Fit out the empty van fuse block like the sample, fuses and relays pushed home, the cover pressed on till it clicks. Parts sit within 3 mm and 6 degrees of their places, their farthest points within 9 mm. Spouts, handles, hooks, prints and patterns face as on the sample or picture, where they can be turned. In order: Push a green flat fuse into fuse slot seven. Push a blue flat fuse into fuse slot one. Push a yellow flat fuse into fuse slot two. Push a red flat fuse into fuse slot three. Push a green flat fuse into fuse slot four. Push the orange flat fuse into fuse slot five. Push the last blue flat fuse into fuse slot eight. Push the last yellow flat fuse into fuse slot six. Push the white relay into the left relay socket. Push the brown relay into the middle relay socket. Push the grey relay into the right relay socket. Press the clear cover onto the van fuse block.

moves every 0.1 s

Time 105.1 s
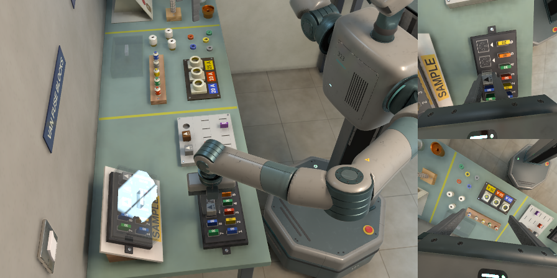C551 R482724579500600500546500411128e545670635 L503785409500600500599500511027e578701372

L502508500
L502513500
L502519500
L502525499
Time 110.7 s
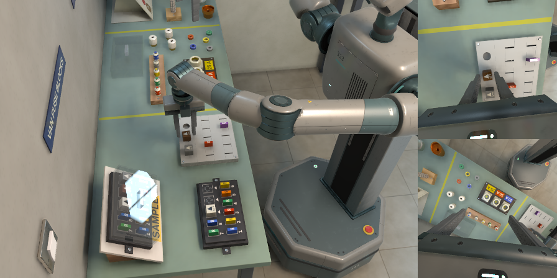C551 R482724579500600500546500411128e545670634 L482785485500600500599499517042e547705432

L502518500
hold
L501504500
hold
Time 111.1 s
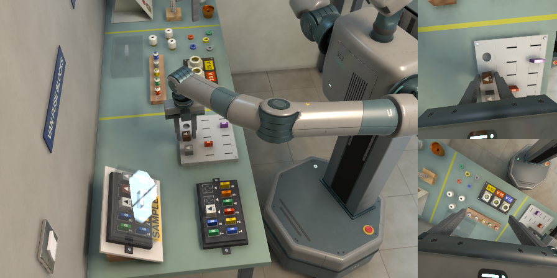C551 R482724579500600500546500411128e545670634 L481789485500600500598500517042e547708432

L502499499500500500460
L502499499500500500460
L502499499500500500460
L501499500500500500490
L501499500500500501490
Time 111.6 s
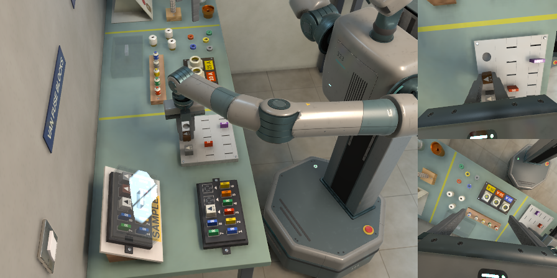C551 R482724579500600500546500411128e545670634 L482789485500600500598500517027e547708432

L502499500500500501490
hold
L502499499500500500500
hold
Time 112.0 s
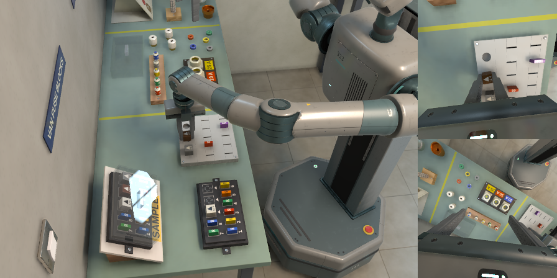C551 R482724579500600500546500411128e545670634 L482789485500600500599500517027e547707431

hold
hold
hold
L501487500
L502474498
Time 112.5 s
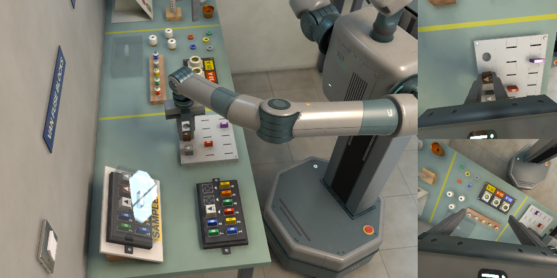C551 R482724579500600500546500411128e545670634 L482789485500600500599500517027e547707431

L504458492
L507451481
L512460464500501500500e511473469
L516475450
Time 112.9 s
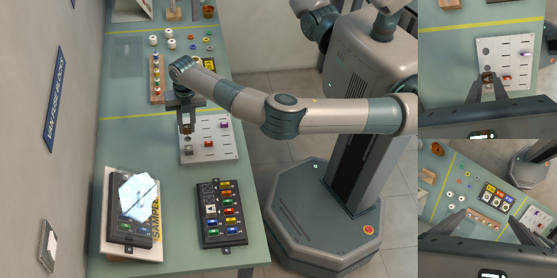C551 R482724579500600500546500411128e545670634 L483774480499600500599501517027e549698426

L519490440500502499500
L520496436
L521498435500502499500
L521499436
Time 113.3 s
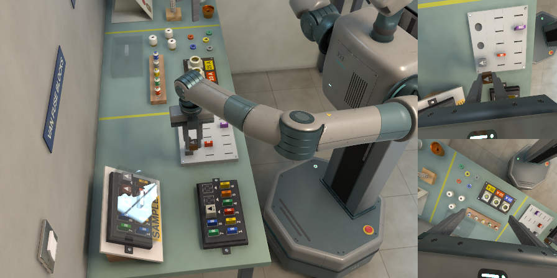C551 R482724579500600500546500411128e545670634 L489772459500600500599500515027e557694406

L521499437500502500500
L521499437e527498454
L521499436
L520501437500501499500
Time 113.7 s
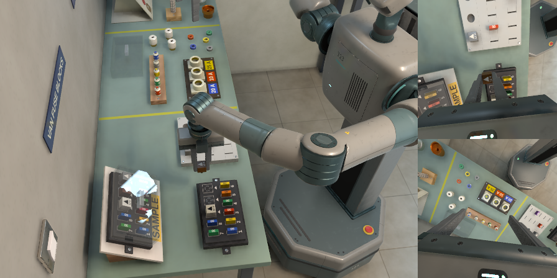C551 R482724579500600500546500411128e545670635 L496772437499600500599501513027e567694389

L518510445
L515519456500502499500
L510524473499501500500
L505521487
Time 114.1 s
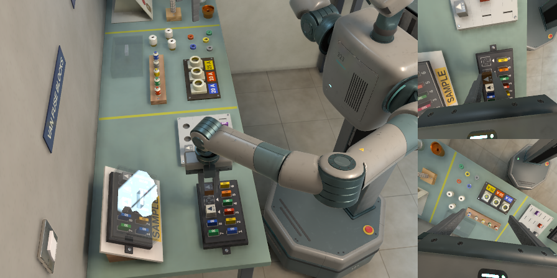C551 R482723579500600500546500411128e545670635 L501777421500600500599499512027e574697378

L502515497
L501510500
hold
hold
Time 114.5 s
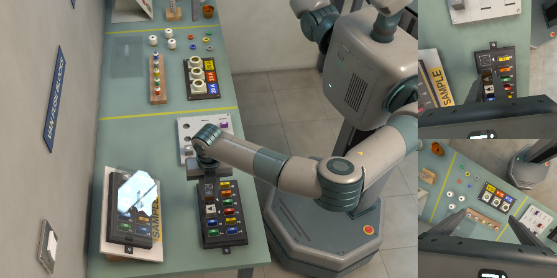C551 R482724579500600500546500411128e545670635 L502782420500600500599500512027e574700377

hold
hold
hold
L501502500
L501506500
